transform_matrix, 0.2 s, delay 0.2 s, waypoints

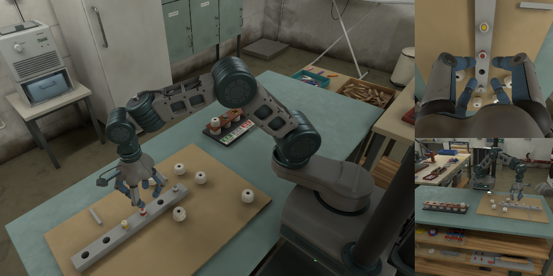R 496 405 117, -1 -1 -100, 71 -71 0, 51, tips 0 -35 157, 35 0 158, 0 35 157, -35 0 158. Base. Camera -38 634 771, 56 -53 -64, -72 -69 -4
matrix: 0.705 0.709 -0.007 0.496 0.709 -0.705 -0.008 0.405 -0.011 0.000 -1.000 0.117; gripper: 0.051; thumb: 0.000 -0.035 0.157; index: 0.035 0.000 0.158; middle: 0.000 0.035 0.157; ring: -0.035 0.000 0.158
base: 0.000 0.000 0.000

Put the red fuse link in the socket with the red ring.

matrix: 0.711 0.704 -0.002 0.494 0.704 -0.711 0.003 0.425 0.001 -0.003 -1.000 0.097; index: 0.036 0.000 0.158
